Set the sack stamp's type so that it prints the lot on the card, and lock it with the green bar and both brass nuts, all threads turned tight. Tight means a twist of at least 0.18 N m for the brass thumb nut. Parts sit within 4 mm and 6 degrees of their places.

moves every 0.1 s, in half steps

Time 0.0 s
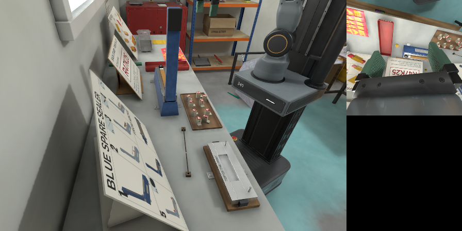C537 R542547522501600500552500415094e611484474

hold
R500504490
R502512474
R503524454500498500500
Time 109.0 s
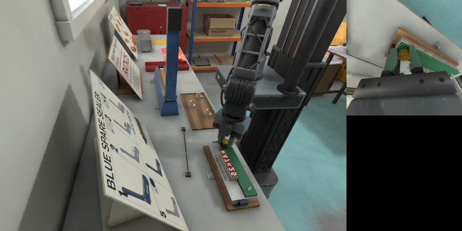C537 R547617366500600500571500429023e571507422

R498500501499614498500
R498500501499612498500
R498500501499612498500
R498500501499612498500
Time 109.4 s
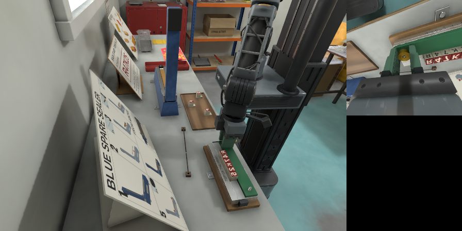C537 R547617366500600500494500400023e571507422

R498500501499614498500
R498500501499612498500
R498500501499612498500
R498500501500610500500
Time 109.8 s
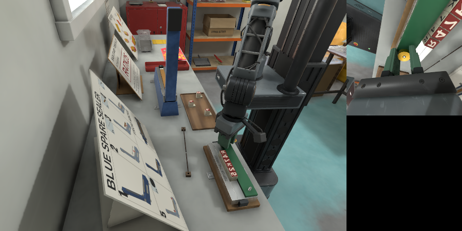C537 R547617366500600499421500439023e571507422

R499500503502612499500
R499500503501612497500
R499500503499586498500
R499500503500544500500
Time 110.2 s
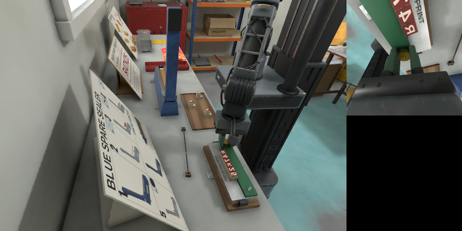C537 R547617366500600499401500511023e571507422

hold
hold
hold
R499500503502498499511
hold
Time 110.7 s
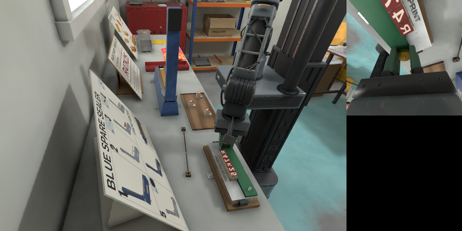C537 R547617366500600499401500517023e571507422

hold
hold
hold
hold
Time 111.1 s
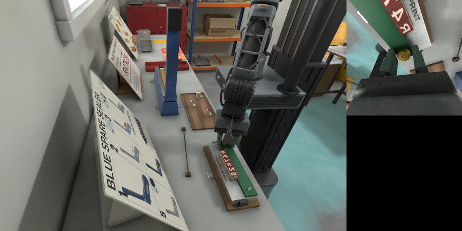C537 R547617366500600500401500516034e571507422

R500500500500474500500
R500500500498430501500
R500500500498400501500
R500498500501390502500
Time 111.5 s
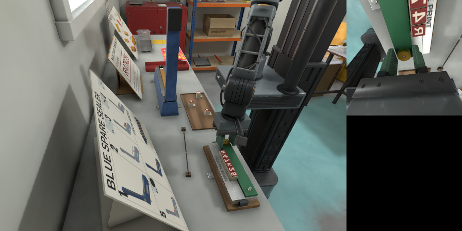C537 R547617366500600499404500472034e571507422

R499498498501388502500
R500500500500386500500
R500500500500388500500
R500500500498388501500
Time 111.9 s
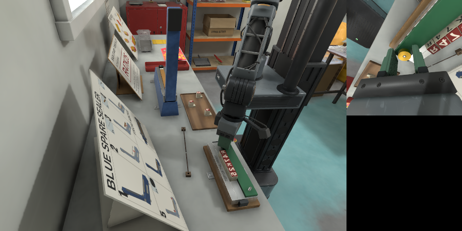C537 R547617366500600500458500409034e571507422

R500500500498388501500
R500500500501386502500
R500500500501386502500
R500500500500388500500
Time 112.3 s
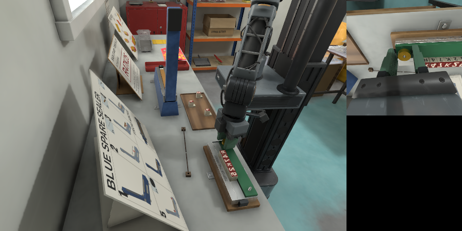C537 R547617366500600500540500408034e571507421

R499500503500388500500
R500500500499390503500
R500500500499388503500
R500500500500388500500
